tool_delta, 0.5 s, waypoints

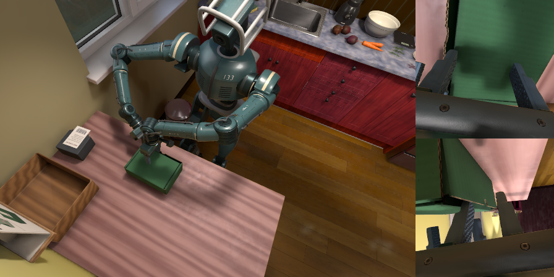R -178 966 540, 63 59 -51, 56 12 82, 30. L -171 936 463, -5 99 -11, -44 -12 -89, 69. Base. Camera 1047, 8 85 52, 100 -9 0

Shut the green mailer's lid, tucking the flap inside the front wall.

R488499494499501501499 L513508516510500500483
